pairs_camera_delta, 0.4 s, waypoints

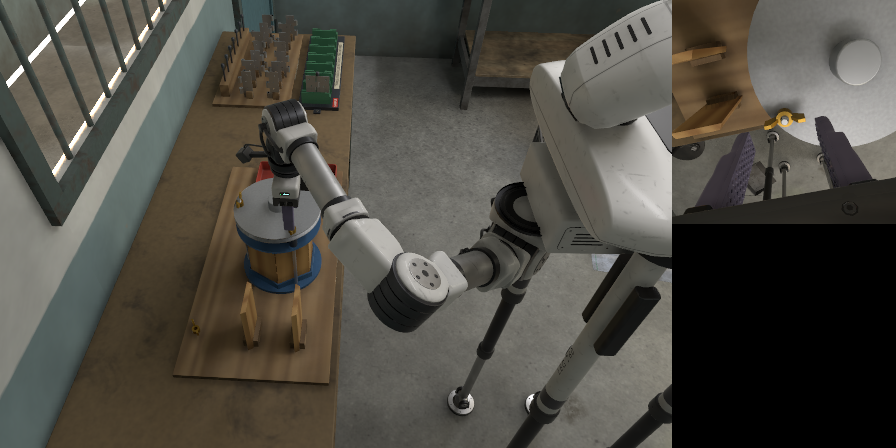R -91 -21 1044, -2 69 73, 5 -73 69, 53. Camera 1829, 1 -68 -73

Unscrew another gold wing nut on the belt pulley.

position x=+0 y=+9 z=+10 rotation rx=+0.2 ry=+0.3 rz=+0.0
